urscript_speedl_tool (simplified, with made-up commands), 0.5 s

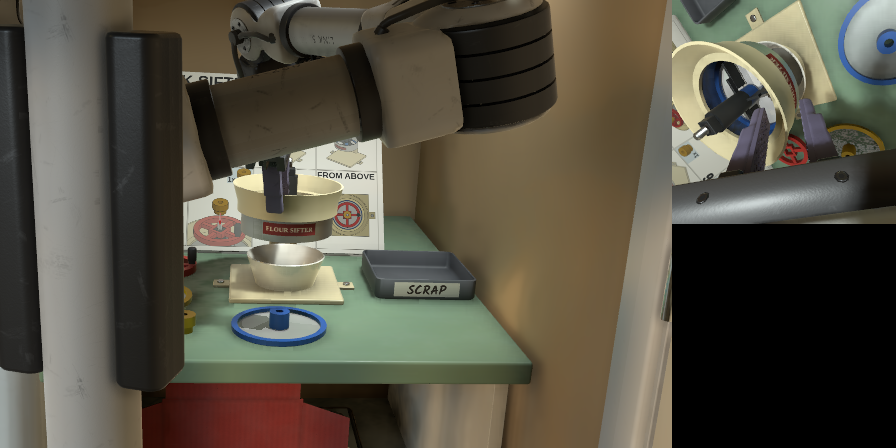R -61 215 983, 6 91 41, -11 41 -91, 30. Base. Camera 1221, 1 25 97, 100 -6 0

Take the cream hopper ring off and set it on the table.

speedl(in_tool([0.001, -0.002, 0.007, 0.00, 0.00, 0.00]), a=5)
rq_move(203)
set_base([0.000, 0.000, 0.000])
